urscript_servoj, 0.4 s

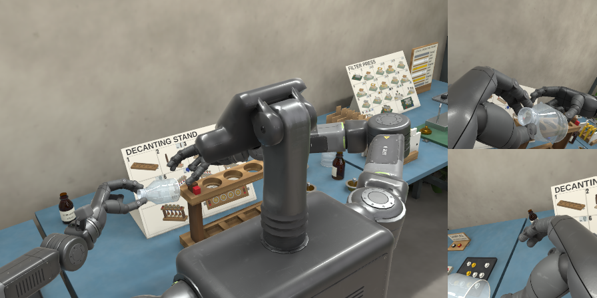R joints 97 60 -101 108 -91 14 -107, 523 -107 329, 4 89 -46, 100 -2 4, 78, tips 15 0 124, 23 93 125, 7 93 125, -10 40 66, -21 39 60. L joints 84 56 -97 114 88 14 54, 470 34 344, -1 -97 -24, -90 11 -42, 17, tips 15 -29 125, 24 -62 125, 7 -61 125, -10 -43 56, -22 -42 51. Torso joints 339. Base. Camera -397 347 910, 75 -48 -45, -56 -83 -4
servoj([1.6977, 1.0401, -1.7678, 1.8907, -1.5814, 0.2416, -1.8687]) # right
rq_move(49) # right
set_thumb([0.015, 0.000, 0.124]) # right
set_index([0.023, 0.093, 0.125]) # right
set_middle([0.007, 0.093, 0.125]) # right
set_ring([-0.010, 0.040, 0.066]) # right
set_little([-0.021, 0.039, 0.060]) # right
servoj([1.4617, 0.9715, -1.7011, 1.9853, 1.5361, 0.2473, 0.9432]) # left
rq_move(210) # left
set_thumb([0.015, -0.029, 0.125]) # left
set_index([0.024, -0.062, 0.125]) # left
set_middle([0.007, -0.061, 0.125]) # left
set_ring([-0.010, -0.043, 0.056]) # left
set_little([-0.022, -0.042, 0.051]) # left
set_torso([0.339])
set_base([0.000, 0.000, 0.0000])

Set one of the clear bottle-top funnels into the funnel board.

servoj([1.5301, 1.1097, -1.6968, 2.0152, -1.6106, -0.1042, -1.9622]) # right
set_little([-0.022, 0.039, 0.059]) # right
servoj([1.3884, 1.0304, -1.6562, 2.0690, 1.5493, 0.4191, 1.0018]) # left
rq_move(250) # left
set_thumb([0.015, -0.044, 0.120]) # left
set_index([0.023, -0.056, 0.123]) # left
set_middle([0.006, -0.052, 0.121]) # left
set_ring([-0.010, -0.044, 0.055]) # left
set_base([0.000, 0.000, -0.0001])
